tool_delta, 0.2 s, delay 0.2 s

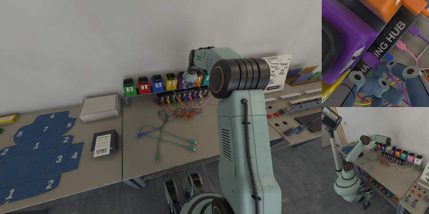R 188 495 644, -2 96 27, 35 26 -90, 18, tips 0 28 102, 5 10 145, -7 9 146. Base. Camera 644, 0 75 66, 100 0 0

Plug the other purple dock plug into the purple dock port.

R502488503501500499489t500500500i490492493m510495494 B500500500
